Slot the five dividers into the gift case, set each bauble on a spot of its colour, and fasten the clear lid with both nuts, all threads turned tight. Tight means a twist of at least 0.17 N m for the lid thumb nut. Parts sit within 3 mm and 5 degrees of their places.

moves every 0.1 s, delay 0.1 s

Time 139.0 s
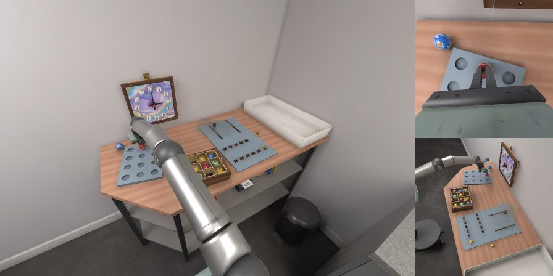C539 R398663439471587541581500558008e468595344

R507466496500501500500
R515463493499502500500
R527466489498503499500
R538475485497504498500
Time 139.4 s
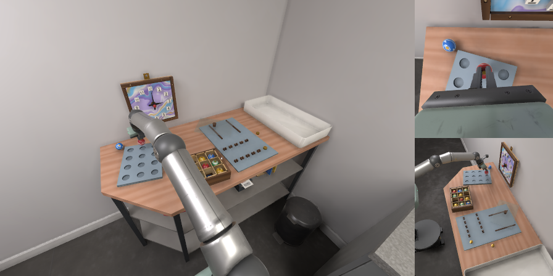C539 R404647436472587540583501556008e473579341

R545485481497505498500
R549493479497506498500
R551498479496506498500
R551501479496506498500
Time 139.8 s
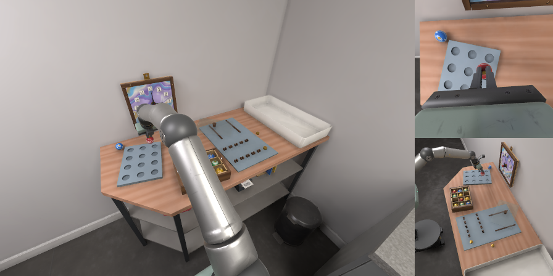C539 R422642429477589539587501550008e485560333

R551501478496506497500
R550501478496506497500
R550501479496506498500e526477486
R550501479496506498500e526479486
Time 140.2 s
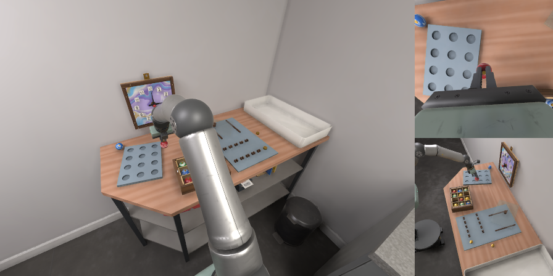C539 R448643418484592536591500540008e495548326

R551501478496506498500e523481484
R549501478496505498500e520483483
R548504480496505499500
R544507482496505499500
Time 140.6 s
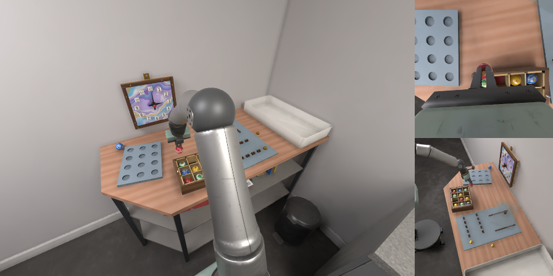C539 R470644408489594532595500533008e505540319

R531510486497504499500
R518510492
R508507497499501499500
hold
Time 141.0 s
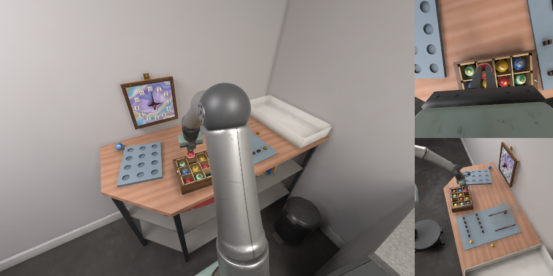C539 R479647404490595530596500529008e508539317

hold
hold
R500508500
R500517501
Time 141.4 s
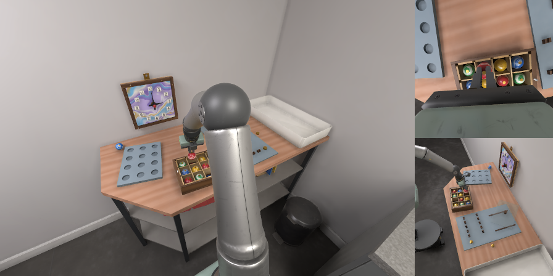C539 R479648404491595529596500529008e508539318

R500524501
R500527500
R499523500
R499516500
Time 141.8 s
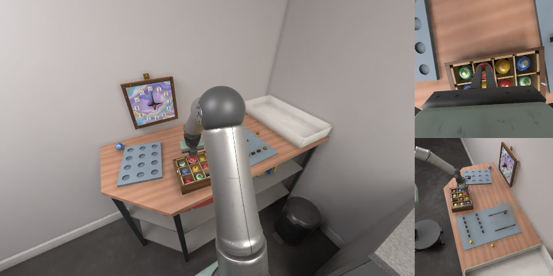C539 R479659404491595529596500529008e506543323

R500508499
R500502500500500500511
hold
R500500500
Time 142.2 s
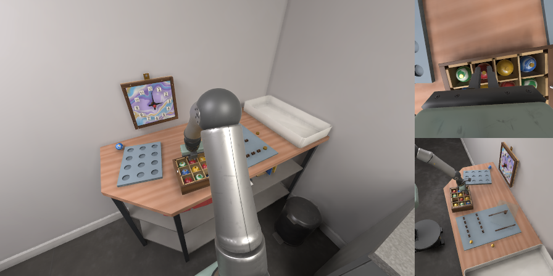C539 R479662404491595529596500529019e505544324

hold
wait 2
R500493500
R497486501
R486485504502498501500
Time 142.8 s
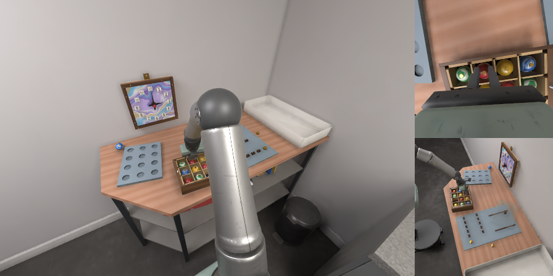C539 R479660404491595529596500529019e506543323

R473489508504497502500
R461492512507496502500
R452495514508494502500
R447497515509494503500
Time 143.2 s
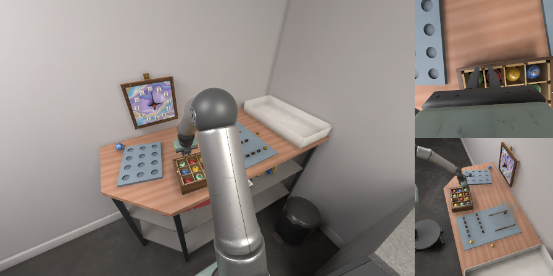C539 R465655408487593536594500534019e499544323

R447498516509494503500
R447499515509494503500
R447499515509494504500
R447498515509494504500
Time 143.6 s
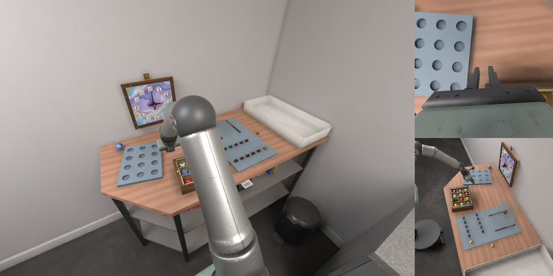C539 R442654415479586546591499542019e488550325

R447498515508494504513
R446499515508494505500
R447499515508494505500
R447498514508494505500
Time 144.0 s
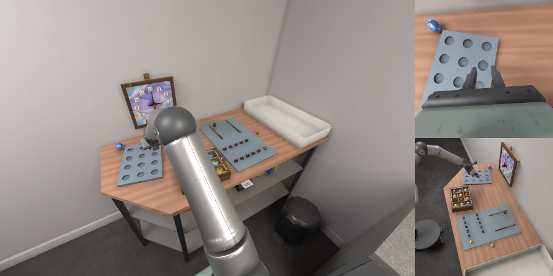C539 R415654423468578554586499551032e477559328

R447498514509494505500
R447498515509494505500
R446498515508494505500
R447499514507494506500
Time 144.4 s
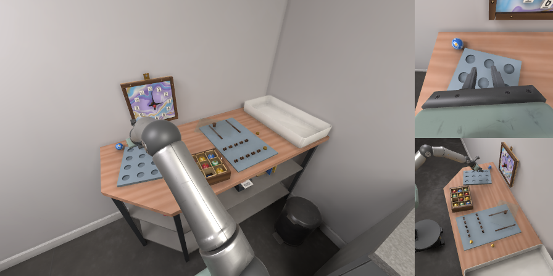C539 R391653429458568560581498559032e467572331

R448501514507494506500
R450505514507494506500
R454509513507494505500
R468514509505496504500
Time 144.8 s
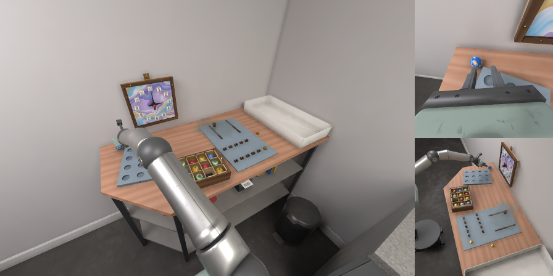C539 R369655435447558562575498566032e459593336

R482518505503498503500
R492516503
R498512501
R500505500
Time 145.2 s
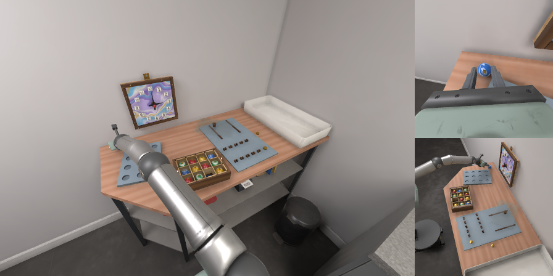C539 R364661437444555562574498567032e457603337

hold
hold
hold
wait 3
R497505503
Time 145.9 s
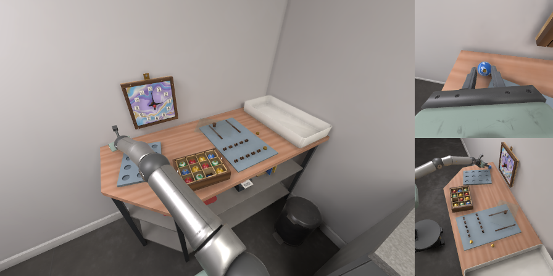C539 R364662437444555562574498567032e456604337

R495509506
R495510507
R496507506
R498505504
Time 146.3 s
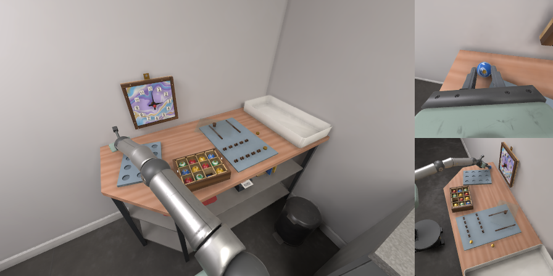C539 R362665439444555562574498567032e456616338

hold
hold
R499500500500500500475
hold
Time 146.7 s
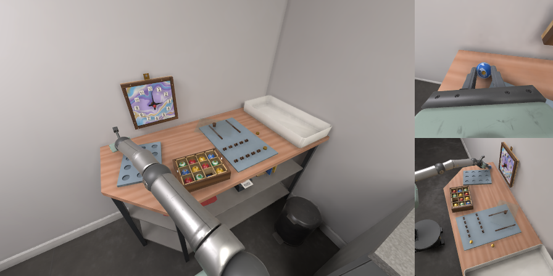C539 R362666440444555562574498567032e456618338

R500500499
hold
hold
hold
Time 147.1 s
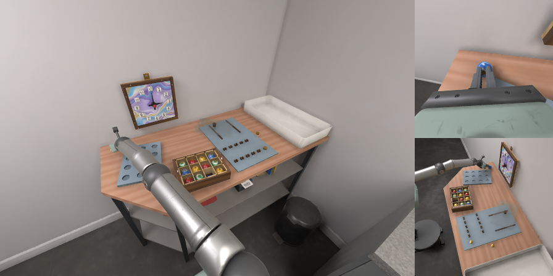C539 R362666439444555562574498567008e456618338

R500490500
R501478500
R504465499
R509458497499501499500
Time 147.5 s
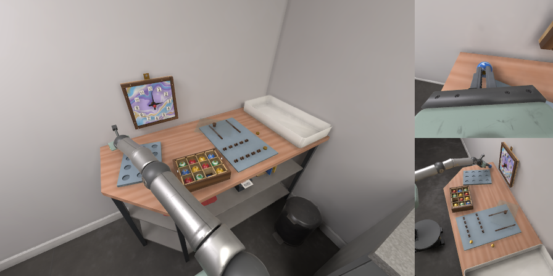C539 R362660439444555562574498567008e456609338

R518458493498503498500
R528466489496504497500
R537477486495504496500
R545486484495505495500
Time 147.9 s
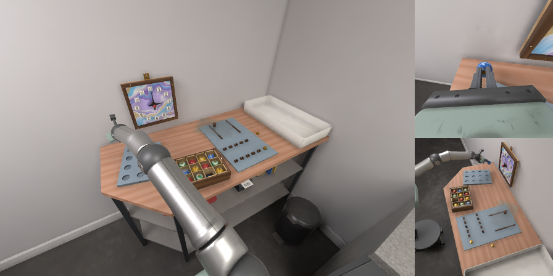C539 R372643436449559562577499564008e462582334

R549494482494506495500
R550500481494506496500
R550503481494506495500
R550502481493506495500
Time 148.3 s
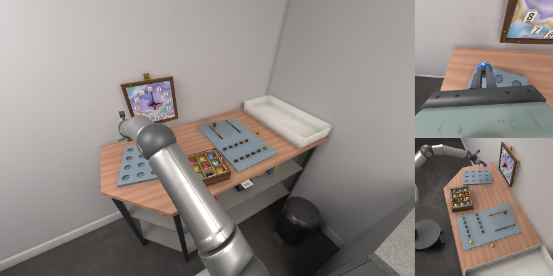C539 R396641426460568561583498556008e470563326

R549502480493506496500
R550503481493506496500
R549503481493506496500
R550502481493506496500
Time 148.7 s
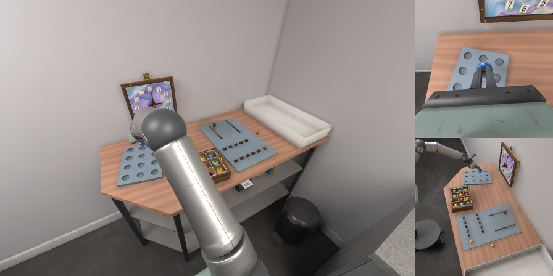C539 R418641418469576557587499549008e479550319

R550502481493506496500
R549502480493506496500
R549502480493506497500
R548501481493506497500
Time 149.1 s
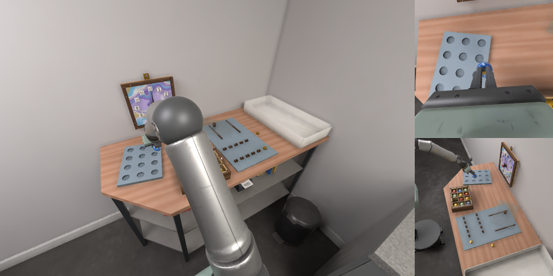C539 R440642409478583552591499541008e489542313

R549501481492506497500
R549502480492506497500
R550501480493506497500
R548501480493506498500
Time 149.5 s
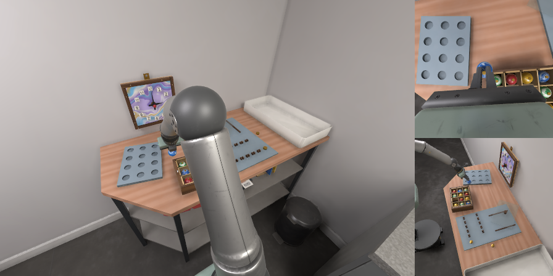C539 R459642401485588545594499533008e499535308

R549501481492506498500
R549501481492506498500
R549502480493506498500
R549502480493506498500
